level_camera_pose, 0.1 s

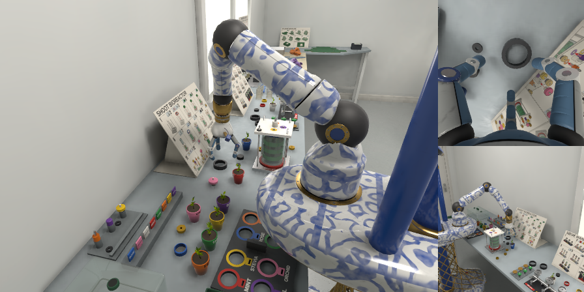R -3 552 946, -4 100 1, -96 -4 27, 86, tips 0 -57 146, 42 24 146, -42 24 147. Base. Camera 602, -1 48 88, 100 2 0
R499638487496600501404496527086t500500500i500500500m500500500 B500500500

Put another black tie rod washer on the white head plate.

R501638486497600500404497527068t500508500i490494491m510494491
